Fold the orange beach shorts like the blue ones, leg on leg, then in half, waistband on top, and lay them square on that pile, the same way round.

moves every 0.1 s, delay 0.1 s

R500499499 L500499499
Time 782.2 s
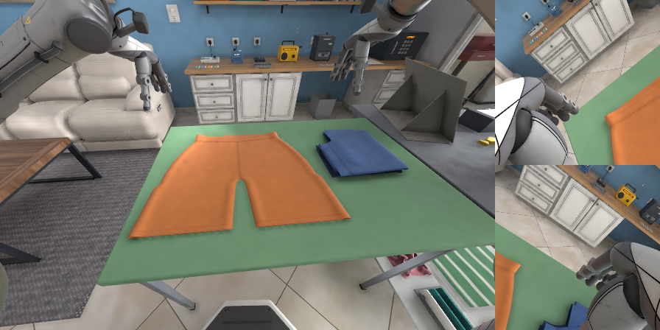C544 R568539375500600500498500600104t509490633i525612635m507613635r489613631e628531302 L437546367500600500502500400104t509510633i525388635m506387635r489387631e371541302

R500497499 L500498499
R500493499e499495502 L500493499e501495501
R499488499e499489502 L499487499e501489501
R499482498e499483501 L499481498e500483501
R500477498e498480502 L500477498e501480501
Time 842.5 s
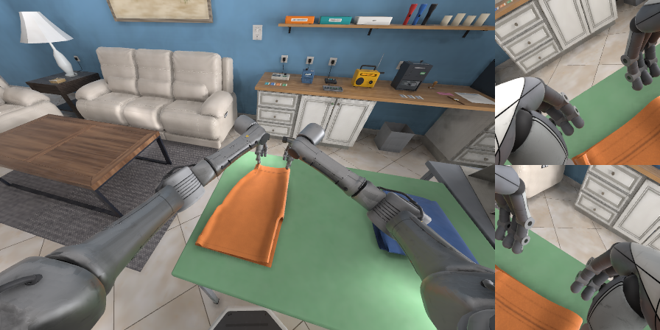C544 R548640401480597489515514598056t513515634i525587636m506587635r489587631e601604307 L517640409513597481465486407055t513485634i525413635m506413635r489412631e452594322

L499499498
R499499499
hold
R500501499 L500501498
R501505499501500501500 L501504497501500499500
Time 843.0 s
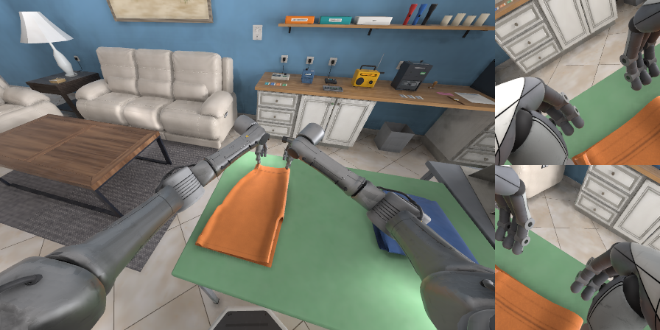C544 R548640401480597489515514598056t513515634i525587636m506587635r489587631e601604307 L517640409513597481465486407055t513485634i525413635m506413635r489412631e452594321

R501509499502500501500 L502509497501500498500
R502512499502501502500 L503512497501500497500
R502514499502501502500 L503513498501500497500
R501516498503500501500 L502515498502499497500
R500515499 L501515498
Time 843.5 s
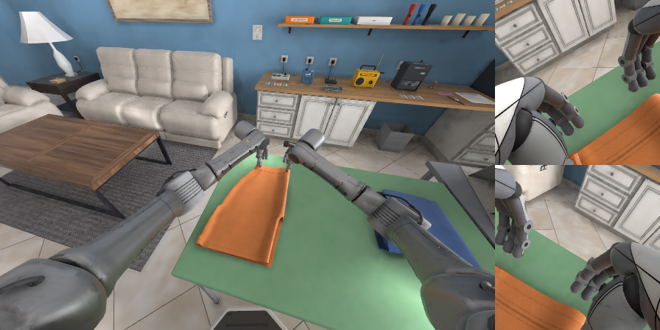C544 R549645402477597492515512598056t513515634i525587636m506587635r489587631e601608304 L519645409516597482464489407055t513485634i525413635m506413635r489412631e453597320

R500515499501500501500 L500515498
R499513499 L499513498
R499511498 L499512498
R500507498 L499507498
R500503499
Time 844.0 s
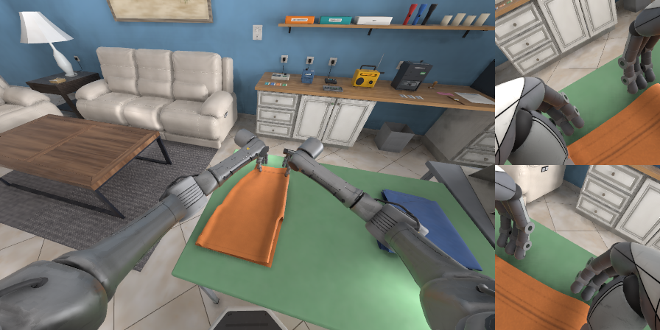C544 R549653402476597494515510598056t513515634i525587636m506587635r489587631e600611301 L520653408518597483465490407055t513485634i525413635m506413635r489412631e454600318

hold
hold
hold
L499500498
R498500499
R498501499 L499500498
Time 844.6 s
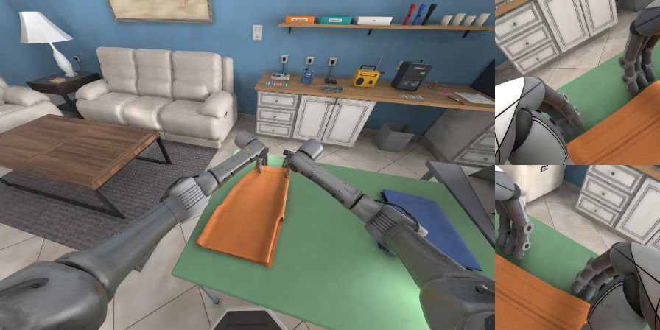C544 R549654402476597494515510598056t513515634i525587636m506587635r489587631e600612301 L520654408518597483465490407055t513485634i525413635m506413635r489412631e454601318

L499500498
R499500498 L499501498
R499500498
R499500499 L500500498
R499501499
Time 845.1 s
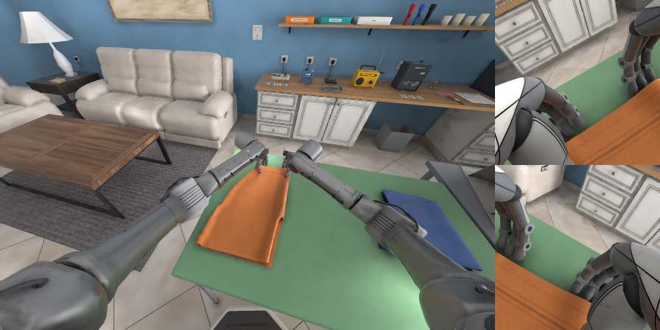C544 R549655402476597494515510598055t513515634i525587636m506587635r489587631e600612301 L520655408518597483465490407055t513485634i525413635m506413635r489412631e455601317

L499500499
L499501499
hold
hold
R498501498500500500500t500502500i500498500m500499500r500499500 Lt500499500i500502500m500501500r500502500
R498501497502500500500t501505500i500495500m500495500r500495500 L499501497502500499500t501495500i500505500m500505500r500505500
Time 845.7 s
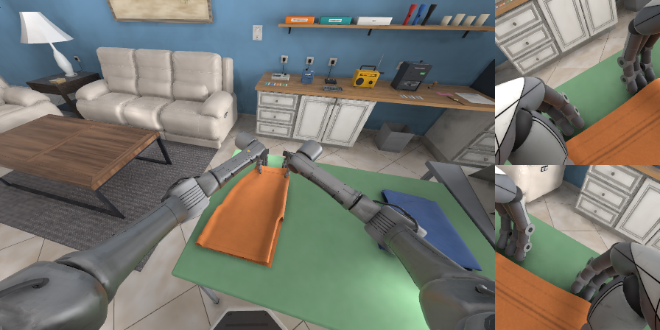C544 R549655402476597494515509598055t513515634i525587636m506586635r489587631e600612301 L520655409518597484465491407055t513485634i525413635m506414635r489413631e455601318

R498502496504500499500i500495500 L498501495504500498500
R499502496504500499500t501505500i500495500m500495500r500495500 L497501494504500498500i500505500m500505500r500505500
R499502496504500499500t501504500i500495500m500496500r500495500 L497501495504500498500t501496500i500505500m500505500r500505500
R499501496503500500500t501504500i500495500m500496500r500495500 L498501496i500505500r500505500
R499501496t501504500i500495500m500496500r500495500 L499502496t501497500i500505500m500505500r500505500
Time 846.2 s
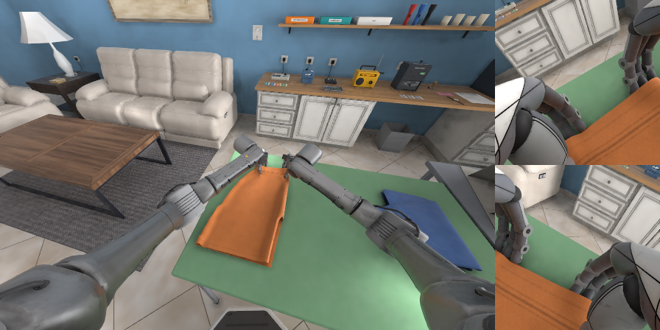C544 R548656401478597500515503599044t514520634i525580636m506580635r489581631e601615298 L520656407520597490465497406044t514479634i525420635m506420635r489419631e451606315

R499502497t501504500i500495500m500496500r500496500 L499502496t501497500i500505500m500505500r500505500
R498502497t501504500i500494500m500496500r500496500 Lt501497500i500505500r500505500
R498502496t501504500i500494500m500496500r500496500 L498503496t501497500i500505500m500505500r500505500
R498503496t501505500i500494500m500496500r500496500 L498503496t501496500i500505500m500505500r500505500
R499503497i500494500m500496500r500496500 L498503496i500505500r500505500
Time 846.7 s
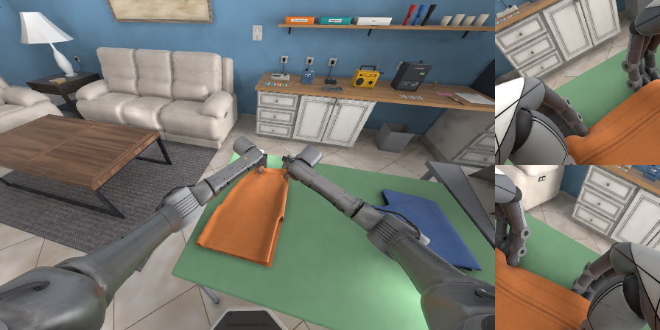C544 R548656400477597501515502599032t514525634i525571636m506575635r489575631e601616297 L519656407520597491465498406033t514476634i525427636m506425635r489427631e450608314

R499503497t501504500i500494500m500496500r500496500 L498503496t501497500i500506499m500505500r500505500
R499503496t501505500i500494499m500496500r499496500 L498503496t501496500i500506499m500505500r500505500
R499504496t501505500i500493499m500496500r499496500 L498504496i500506500r500505500
R499503497t501505500i500493499m500496500r500496500 L498503496t501497500m500505500r500505500
R499503497t501505500m500495500r500496500 L497503496t501496500i500505500r500505500
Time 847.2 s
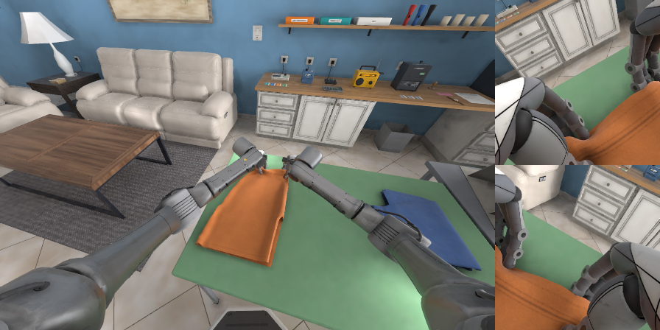C544 R548656399477597501515502599021t515530634i525564636m506569635r488569631e602616297 L519656405520597491465498406022t515471634i525434635m506432635r489434631e449609314

R499504496t501505500i499494500m500495500r500496500 L497503496i500507499m500505500r500505500
R499503496t501506500i499494500m500495500r500496500 L497503496t501496500i500507499m500505500r500505500
R499503496t501506500i499493500m500495500r500496500 L497504496t501496501i500507500m500505500r500505500
Rt501506500i499491498m500494500r500495500 Li499506500m500505500r500505500
R500504497t500502500m500494500r500495500 L498504497t501495500i499508499m500506500r500505500
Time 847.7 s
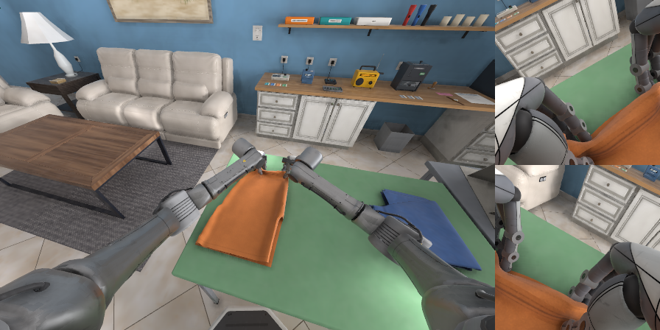C544 R547656397477597502515502599012t516534635i526559637m506564636r489563631e602617296 L519656404520597491465498406014t515468634i526439636m507436636r489441632e448610313

Ri499495498m500493499r500495500 L498504497t500498499i499504498m500507499r500506500
R500504498t500502499i499496499m500492499r500495500 Lm500508499r500505499
R500503498m500492499r500495500 Lm500508498
Rt502513497i498493498m499496498r500495500 Lm499508498
Rt503528491i496485494m499492495 Lt501488498i499506498m499504498
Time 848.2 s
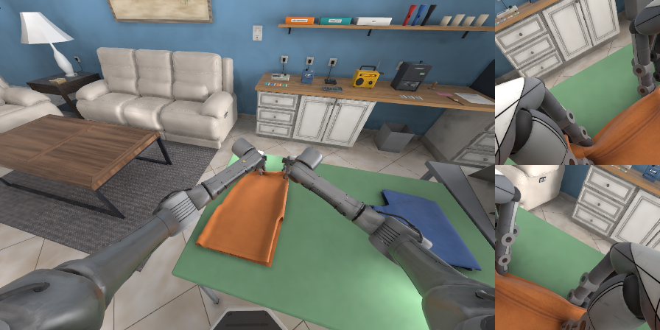C544 R547655397477597502515502599009t515532635i526556636m507559637r489555631e602617296 L519656404521597491465498406012t515471635i525445636m507441637r489447632e447610313

Rt505540483i494479490m499489493 Lt503473492i497514495m499508496
Rt505540481i494477489m499487493 Lt505460484i495521490m499512493
Rt505537482 Lt505458482i494522489m499514493
Rt505536482 Lt505459482
Rt505536482i494476488 Lt505460482
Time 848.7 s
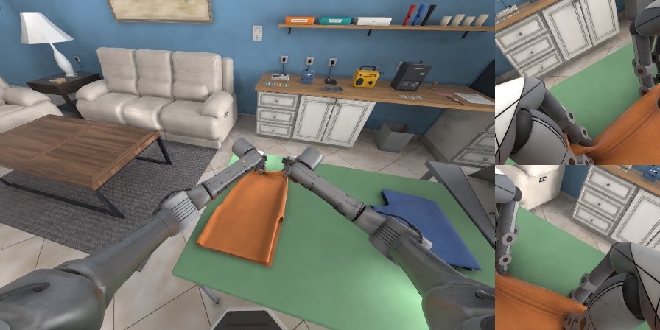C544 R547656397477597502515502599001t517540634i525556636m506559636r489552631e602617296 L519656404521597490465498406007t516467634i525446636m507442636r489447631e448610313

Rt505536482m500487493 Lt505460482i493523488m498514493
Rt505536482 Lt505459482
Rt505536482 Lt505460482
Rt505536482 Lt505460482
Rt505536482i493475488 L497504499t505460482
R501498499t505536482 L497500499t505460482
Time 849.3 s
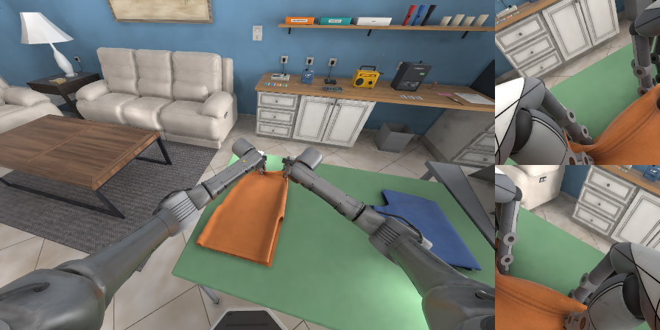C544 R547656397477597502515502599001t517541634i525556636m507559636r489552631e602617296 L519656404521597490465498406005t516466634i526446636m503443636r489448631e448610313

R500492499t505536482i493475488 L497495499t505460482
R500486498t505536482m498486493 L498489498t505460482
R500482497t505536482 L498482497t505461482
R499478496500500499500t505536482 L498478496t505461482
R498476496t505536482 L498477496t505461482
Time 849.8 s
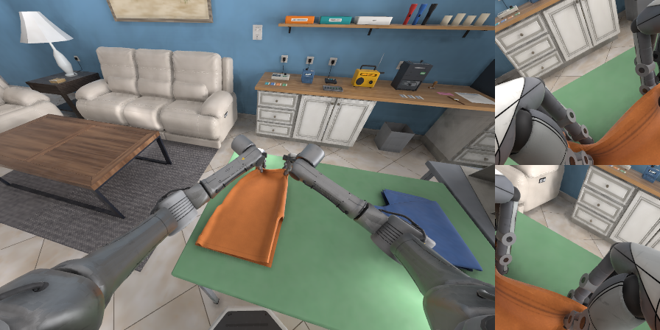C544 R547650396477597501515502599000t517542634i526556636m505558636r489552631e603616295 L518651402521597490465498406004t516465634i526445636m503444636r489448631e446610313

R498476496t505536482 L497477496500501500500t505461482
R498477495t505536482 L497477495t505461482e490491507
R498478494t505536482 L497477494501500500500t505461482e486488509
R498478493501500499500t505536482 L497477493t505461482e487489507
R498478492t505536482 L497479492t505461482e488490506
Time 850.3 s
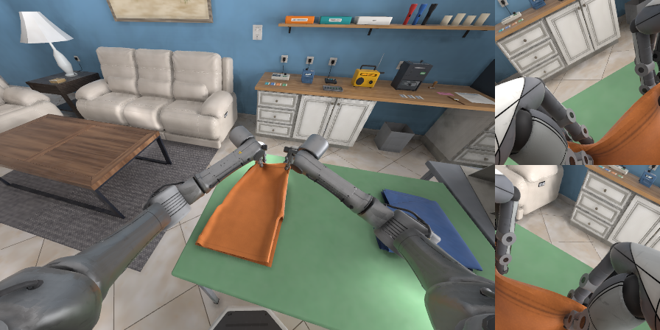C544 R547638393478597502515502599000t517542634i526556636m505558636r489552631e605612297 L518639400520598491465499406004t516465634i526445636m503444636r489448631e441607315

R498481492t505536482 L497481491t505461482e490492505
R498484493500500500500t505536482 L497484492500501500500t505461482e493495503
R498487494t505536482 L497487494t505461482e496496502
R498492495500500500500t505536482 L498492496500500500500t505461482
Rt505536482 Lt505461482
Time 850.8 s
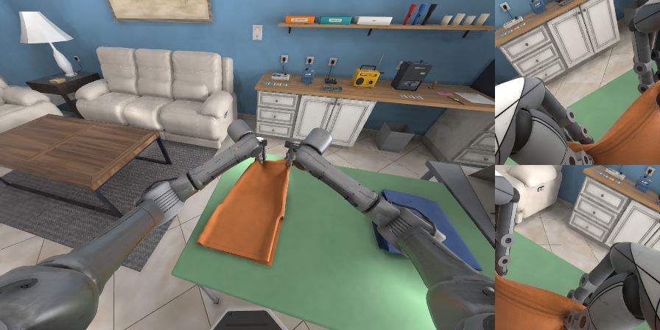C544 R546630390478598503515500599000t517542634i526556636m505558636r489552631e607610298 L517631397521597492464500407004t516465634i526445636m503444636r489448631e436604317

Rt504534484i493476489m501488494 Lt505463484i493523489
Rt503526488i494480491m501490495 Lt503471489i494518492m503510495
Rt502519493i495484494m500492497 Lt502479493i496514494m503507497
Rt502518494i496485494 Lt502479494i496513495
Rt502517494 Lt502478494m499508497
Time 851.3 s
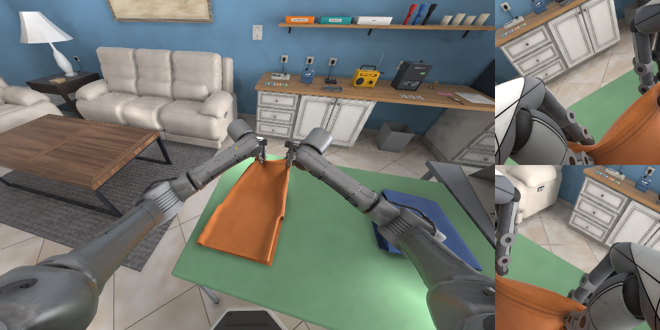C544 R546630390478598503515501599000t517541634i525557637m506558636r489552631e607610298 L517631397521597492465500406005t516466634i527446636m507444636r489448631e435604317

Rt502518494 Lt502478494
Rt502519493 Lt502478493
Rt502519493 Lt503478493
R499498498t502519493 L499497498t503478493
R499493496t502519493 L498493496t502478493
R498488493t502519493 L497488493t502478493
R496485490t502519493 L496485490t502478493
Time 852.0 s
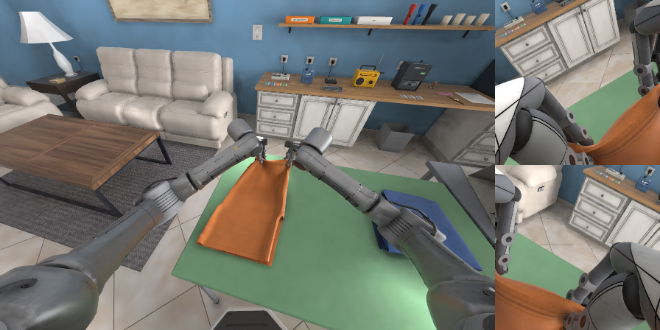C544 R546629389478598503515501599000t517541634i527555636m506557636r489552631e607610298 L517630396521597492465500406005t516466635i525446636m506444636r489448631e435604317

R496483487t502519493 L496482488t503476492i496514494m500508496
R496481485t502519493 L496481486t503472490i496516493m499510495
R495481484t502521492i494485494m500492496 L496480484t504469488i495518492
R494482483t503524490i494483493m500491495 L495481482t504465486i493520491m499512494
R494482482t503528488i493481492m500490495e504495502 L494482481t505462483i491519491m500513493
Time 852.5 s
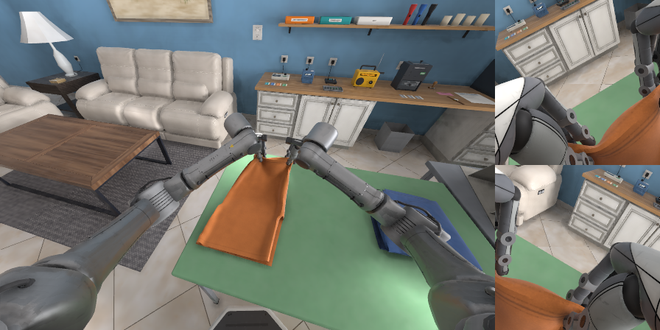C544 R544621383478597503516500599000t517541634i527556636m506557636r489552631e609608298 L515621390521598492465500406004t516466635i529447635m506444636r489448631e432604317

R494483481t504531486i493480491m500489494e504495502 L494483481t506458481i492522489m500514493
R494484481t504535484i490481491m500488494 L494484481t506458480i492522489
R495486482t505538481i490479490m499487493 L494486481t506458480m497514493
R495488483t505537481i491476488 L494488482t506457480
R496490484t504534483i493477489 L495490484t506457480
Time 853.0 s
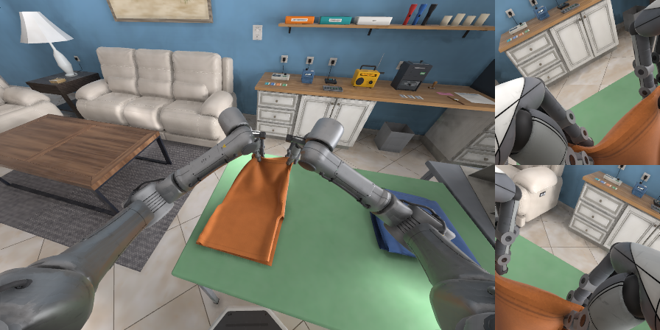C544 R541612374478597503516500599000t517542634i527555636m507557636r489552631e610606299 L512613381521597492465500406004t516466635i526447635m508445636r489448631e428604316

R496492487t504535482i492476488 L496493488t506457480m500514492
Rt505537481i492475488m501487493 L498496493500500500500t506457480
Rt505537481 L499498497t506457480
R500499499t504533484i492477489m501488494 Lt506457480
Rt503526489i494481492m500491495 Lt506457480
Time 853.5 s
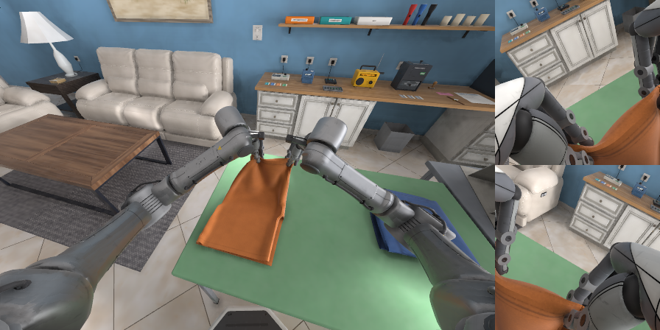C544 R540610369478598503516500599000t517542634i527556636m506556636r489552631e610606299 L511610376521597493465500406004t516466635i526447635m507445636r489448631e426605315

Rt502518493i495486494m499493496 Lt506457480 B499500500
Rt502518493 Lt506457480 B492502500
Rt502519493 Lt506457480 B479506500
R498497496501500500500t502519493 Lt506457480 B465510500
Rt502519493i496485494 Lt506457480 B454513501
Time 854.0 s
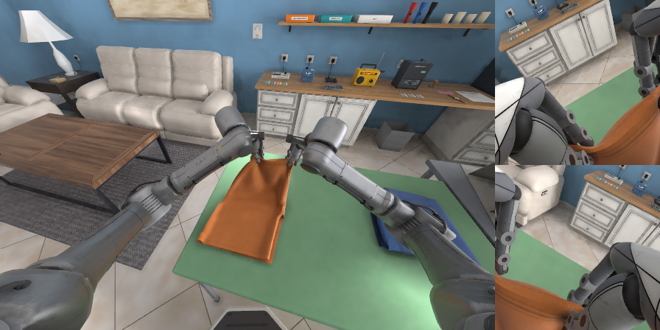C544 R540610368478597502515501599000t517542634i526556636m506557636r489552631e610606297 L511610375521597492465500406004t516466635i526447635m507445636r489448631e425605313

Rt502519493 Lt506457480 B446515501
Rt502519493 Lt506457480 B442516501
Rt502519493 Lt506457480 B442516501
Rt502519493 Lt506457480 B446515500
Rt502519493 Lt506457480 B454512500
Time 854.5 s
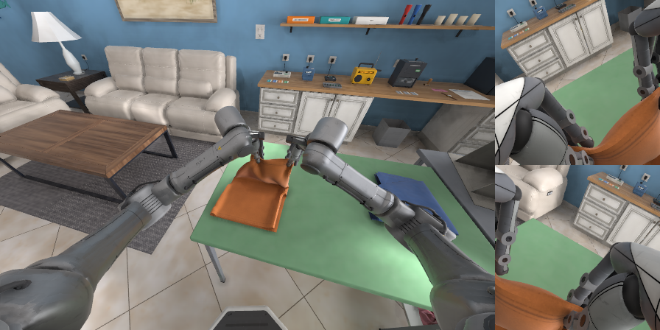C544 R540609369478597504515500599000t517542634i526557636m506557636r489552631e611607299 L511610376521597492465500406004t516466635i526447636m507445636r489448631e426605315

Rt502519493 Lt506458480 B464509501
Rt502519493 Lt506458480 B477506501
Rt502519493 Lt506458480 B490503500
Rt502519493 Lt506457480
Rt502519493 Lt506457480
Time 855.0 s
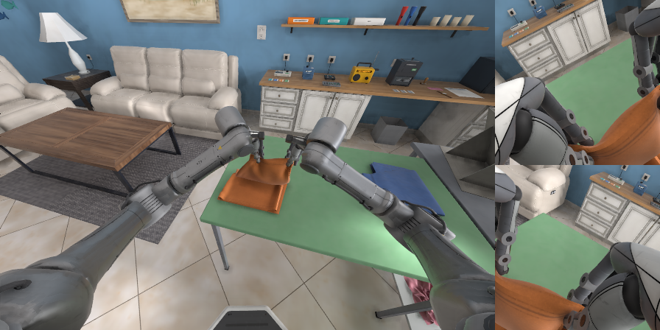C543 R540610370478597504515500599000t517542634i526557636m506557636r489552631e611607300 L511610377521597493465501406004t516466635i526447636m507445636r489448631e426605317

Rt502519493 Lt506457480
Rt502519493 Lt506457480
Rt502519493 Lt506457480
Rt502519493 Lt506458480
Rt502519493 Lt506458480
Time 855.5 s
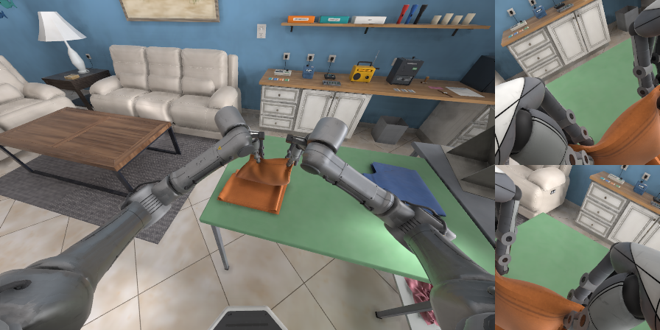C544 R540610369478597504515500599000t517542634i526557636m506557636r489552631e610607299 L511610376521597492465500406004t516466635i526446636m507445636r489448631e426605315

Rt502519493 Lt506458480
Rt502519493 Lt506457480
Rt502519493 Lt506457480
Rt502519493 Lt506457480
Rt502519493 Lt506458480
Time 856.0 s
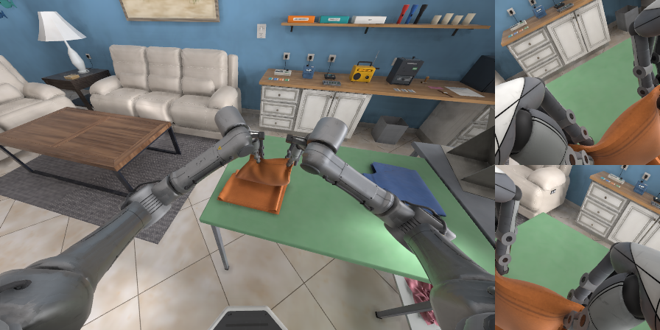C544 R540610369478597503515500599000t517542634i526557636m506557636r489552631e610607299 L511610376521597492465500406004t516466635i526446636m507445636r489448631e426605315

Rt502519493 Lt506458480
Rt502519493 Lt506457480
Rt502519493 Lt506457480
Rt502519493 Lt506457480
Rt502519493 Lt506458480
R499500497t502519493 L499500497t506458480
R498502493501500500500t502519493 L498502494501500500500t506458480
R496504490t502519493 L497504490t506457480
R496505488502500500500t502519493 L496505488502500499500t506457480
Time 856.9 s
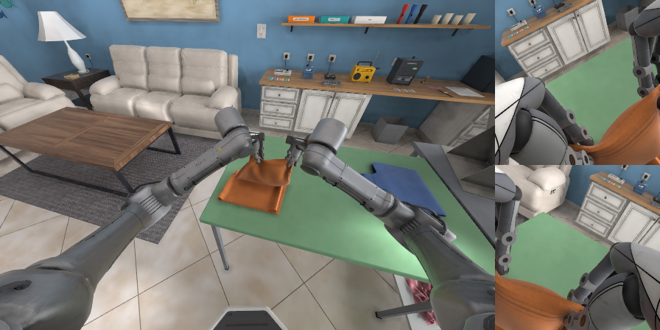C544 R540610368478597504515500599000t517542634i526557636m506557636r489552631e611607298 L511610375521598493465501406004t516466635i526446636m507445636r489448631e426606314

R496506487502500499500t502519493 L496506488t506458480
R495507486502500499500t502519493 L496509487502500499500t506458480
R495509485502500500500t502518493 L496509486502500499500t506458480
R495510484502500500500t502518493 L495511485502501499500t506458480
R496512484503500499500t502518493 L495512485503501499500t506458480
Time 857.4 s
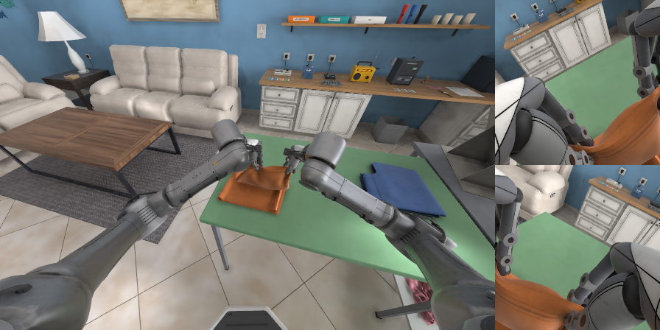C544 R538614362478597507515496599000t517542634i526557636m506557636r489552631e611612293 L510615369523597496465505407004t516465635i526446636m507445636r489448631e422612309

R496512484504500499500t502518494 L496513485503500499500t506458480
R495514484504500499500t502518494 L496513484504500498500t506458480
R495515484505500499500t502518493 L495515484506500498500t506458480
R495517484506500499500t502518493 L495517484506500497500t506458480
R495518484507500499500t502518493 L495517484506500497500t506458480
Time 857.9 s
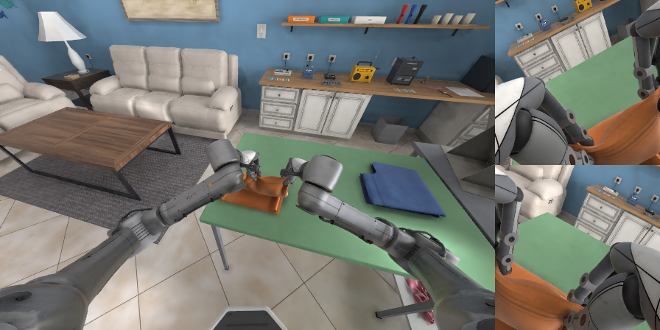C544 R536623353480597516515487598000t517542634i526557637m506557636r489552631e612620283 L507623361526597505465514407004t516465635i526446636m507445637r489448631e416623298

R495518485507500499500t502518493 L496517486506500498500t506458480
R496517486507500499500t502518493e503511479 L497516487507500498500t506458480
R497516488507500499500t502518494 L497516489507500497500t506458480
R497515489507500499500t502518494 L497515490506500497500t506458480
R497515490507500499500t502518494 L496514491506500497500t506458480
